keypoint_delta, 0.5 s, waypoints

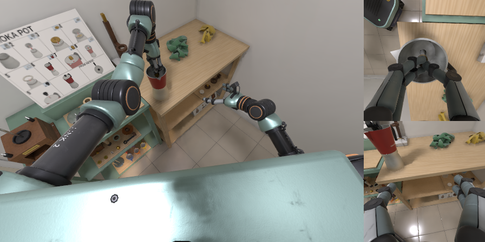R 168 513 430, -53 45 71, 80 1 60, 118, tips 0 -68 145, 12 67 146, -12 67 146. L -133 457 533, 0 100 0, -68 0 74, 0, tips 0 4 144, 12 -5 146, -12 -3 146. Base. Camera 1429, 0 88 47, 100 0 0

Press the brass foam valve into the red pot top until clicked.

R500500500496500497504500503t500499500i500500500m500500500 L501513499499499500499499500t500485492i500511494m500512494 B500500500
